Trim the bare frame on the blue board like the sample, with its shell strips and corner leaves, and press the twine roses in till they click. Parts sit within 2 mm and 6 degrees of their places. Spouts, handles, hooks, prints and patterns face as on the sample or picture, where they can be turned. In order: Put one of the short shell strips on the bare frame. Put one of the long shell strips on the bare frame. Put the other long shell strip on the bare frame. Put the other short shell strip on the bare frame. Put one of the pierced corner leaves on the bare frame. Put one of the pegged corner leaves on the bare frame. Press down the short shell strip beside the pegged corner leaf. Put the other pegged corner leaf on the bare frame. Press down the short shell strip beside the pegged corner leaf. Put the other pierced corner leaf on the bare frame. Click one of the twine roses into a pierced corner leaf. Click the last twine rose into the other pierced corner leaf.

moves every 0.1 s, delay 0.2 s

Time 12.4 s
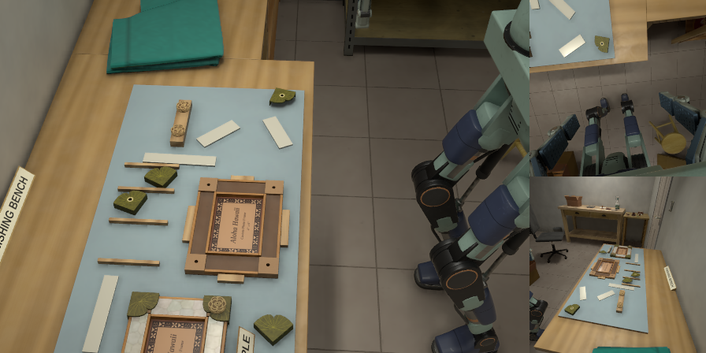C547 R541698550501600500490500600138e610578531

hold
B503502500
B509507500
B518513500
B527519500
B535524500
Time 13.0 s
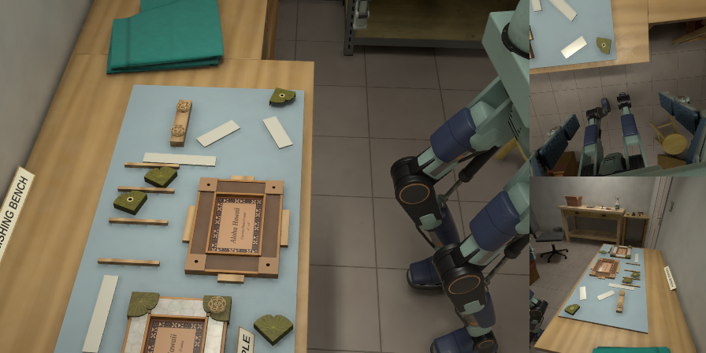C547 R539698548500600500490500600138e609578529

B541529500
B545532500
B547534500
B547533500
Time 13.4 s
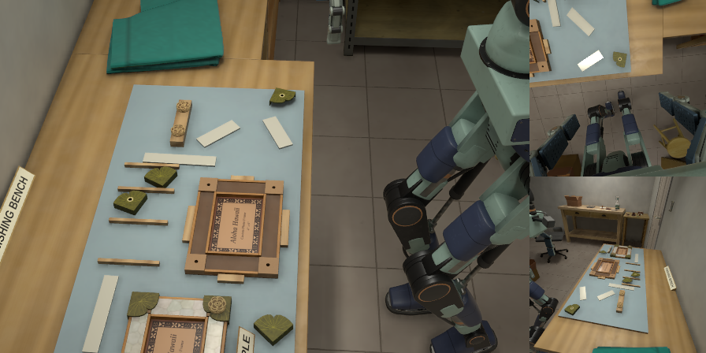C547 R521698533500600500490500600138e590578513

B546533500
B544531500
B539527500
B533523500
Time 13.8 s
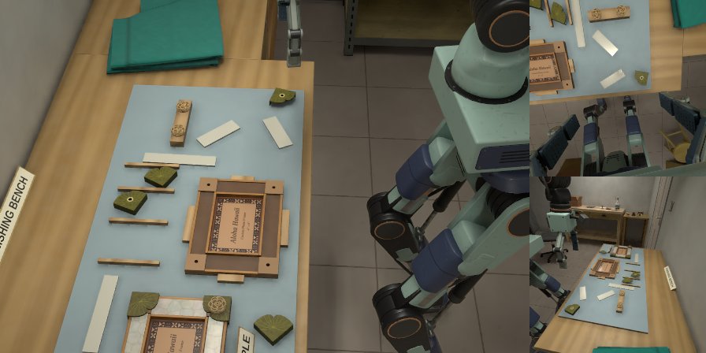C547 R504698518501600500490500600138e576578500

B525518500
B516512500
B508506500
hold
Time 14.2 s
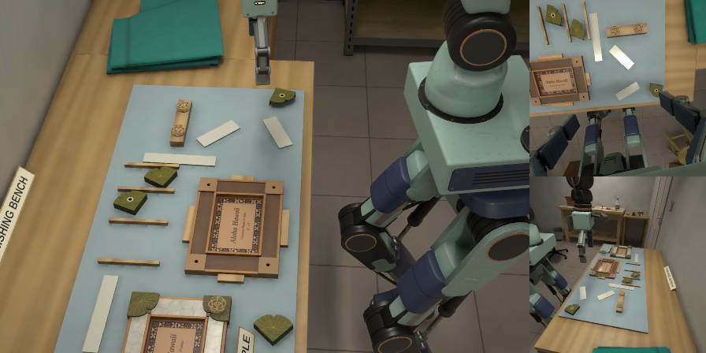C547 R492698507501600500490500600138e562578488

hold
hold
hold
R498505501500498500460
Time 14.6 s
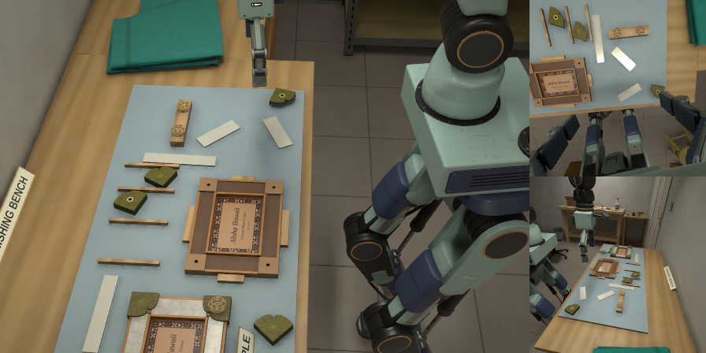C547 R491698507501600500490500600138e560578487

R495512504500495500460
R490523507500491500460
R486532509500487500460
R483538511500485500460
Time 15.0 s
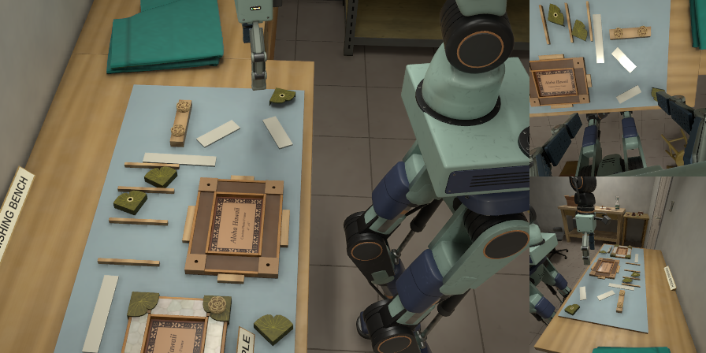C547 R489702508501600500485500599127e558579487

R482540512500484500460
R482540512500483501460
R483540512500483501468
R483539511500484501500
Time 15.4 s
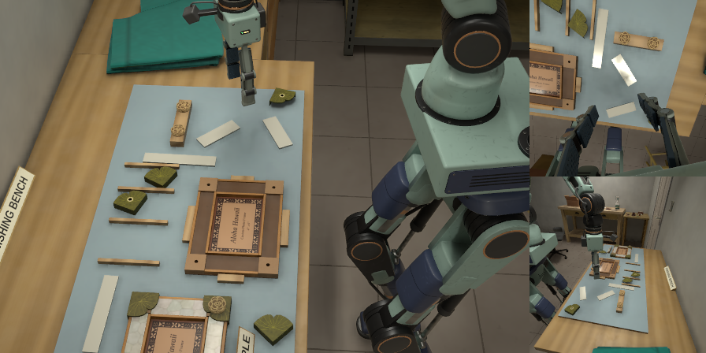C547 R481721513501600500459501591063e537588493

R485535510500486501500
R490527508500490501500
R494517505501494501500
R496507502501497501500
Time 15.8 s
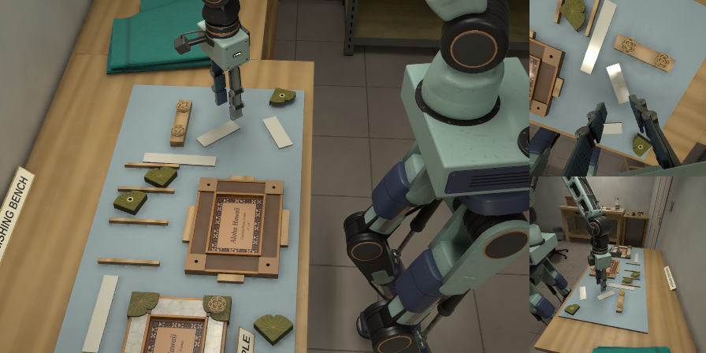C547 R475736518501600499441501581046e525597499

R499502500
hold
hold
R499505500
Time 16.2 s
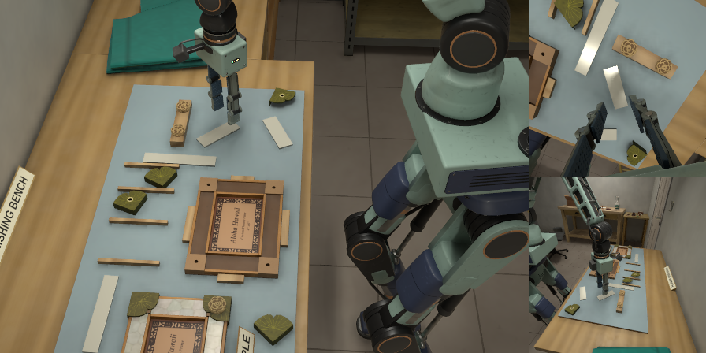C547 R474738519501600500439500579046e523598500

R498512500
R498517501
R499519501
R500517500
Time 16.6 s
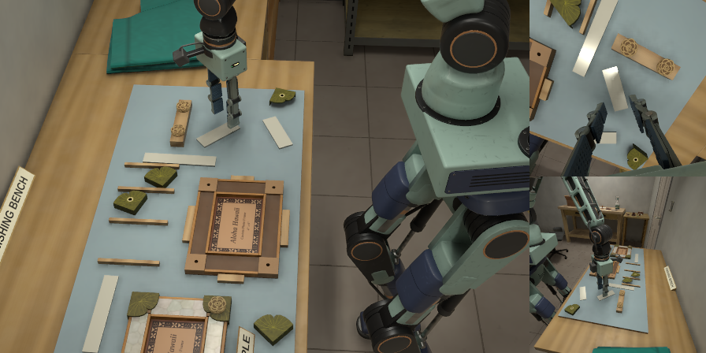C547 R474742519501600500439500579046e522600500

R500513500
R500509500
R500506500
R500503500
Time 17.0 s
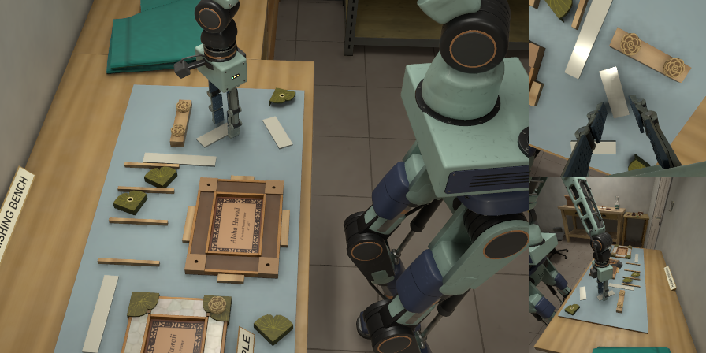C547 R474749519501600500439500579046e518604502

hold
R500500500500499500480
hold
hold
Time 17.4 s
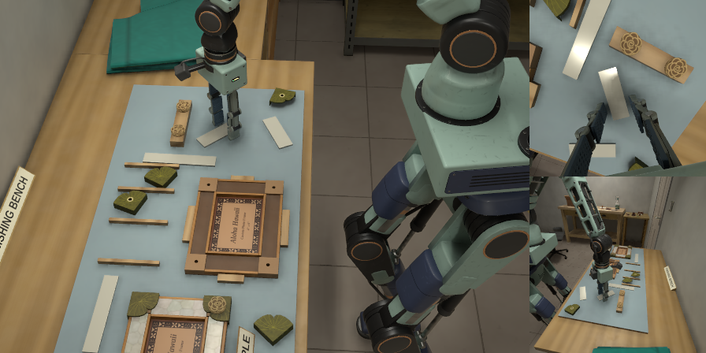C547 R473750519501600500438500579045e517605502

hold
hold
hold
R500499500500500500493
R500495500
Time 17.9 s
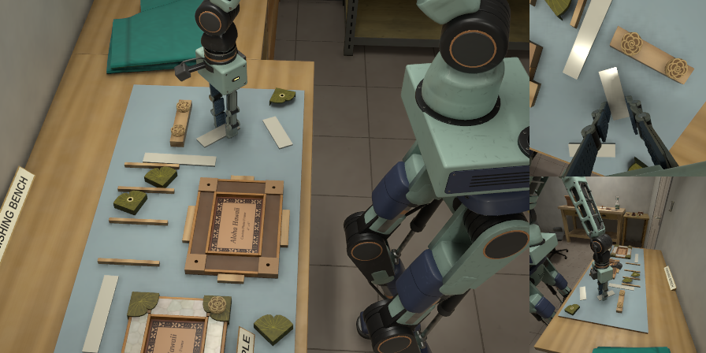C547 R473750519501600500438500579031e517605502

R500489499500501500500
R501482497500502500504
R503477493500503499500
R506479484501508498500
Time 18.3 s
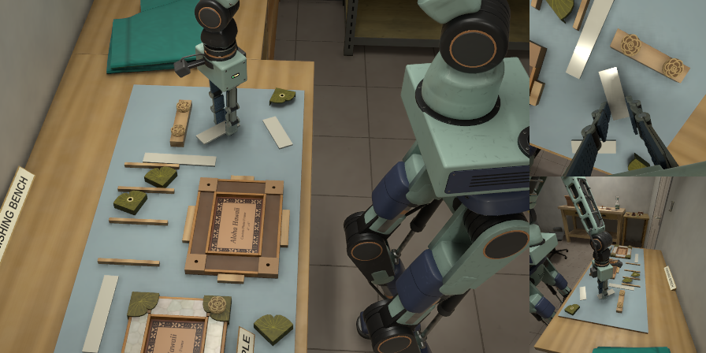C547 R474745518500600500439500579031e519602501

R508483475501512498500
R511490469502514497500
R512496466502516497500
R512500465501517497500
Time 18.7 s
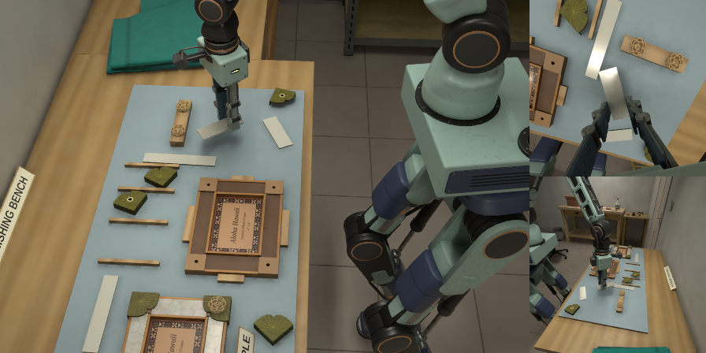C547 R477738508503600502453500588031e524597491

R512500465501517497500
R513500465500517497500
R513500464500517497500
R513501465500516496500
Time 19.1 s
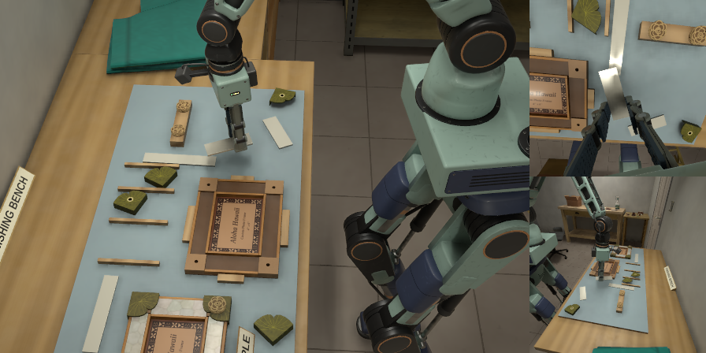C547 R481737495508600502474500597031e525596483

R512501466500516496500
R510503471500513497500
R507506479500510498500
R504507489499506499500
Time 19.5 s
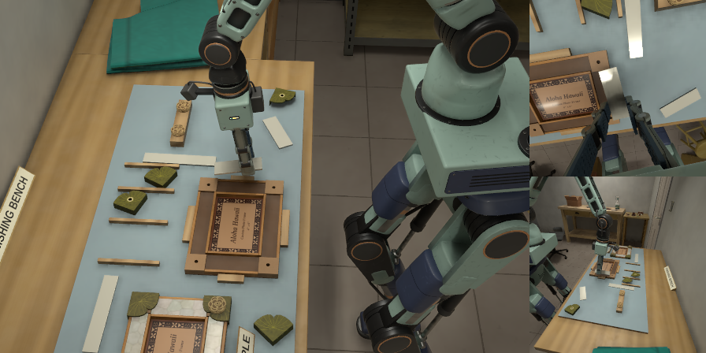C547 R486738479513599501499500600031e526595473

R501506496
R501503499500501500500
R500501499
hold
